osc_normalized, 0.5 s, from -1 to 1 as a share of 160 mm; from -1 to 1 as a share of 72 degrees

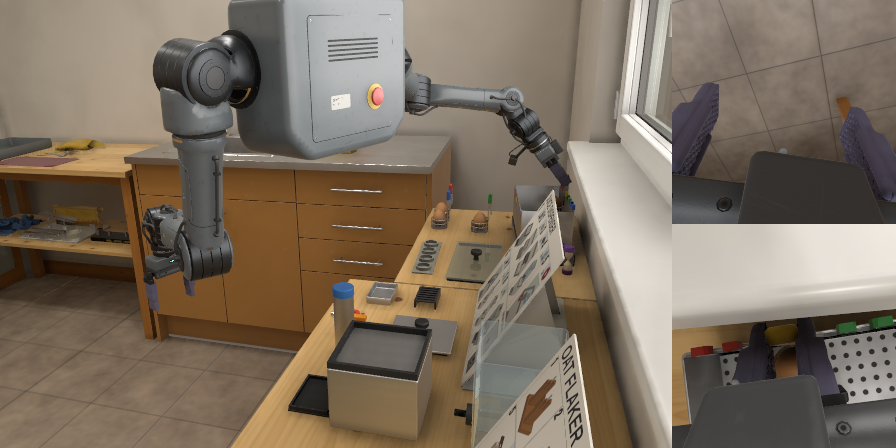R -154 -851 181, -52 -30 -80, -49 87 -1, 21. L 450 111 -13, 0 0 -100, 0 -100 0, 94. Base. Camera -783 802 613, 65 -69 -31, -74 -68 -4

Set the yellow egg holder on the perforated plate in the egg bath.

[0.009, 0.010, -0.067, -0.008, 0.013, 0.000, 0.73, 0.000, 0.000, 0.000, 0.000, 0.000, 0.000, -1.00, 0.000, 0.000, 0.000]
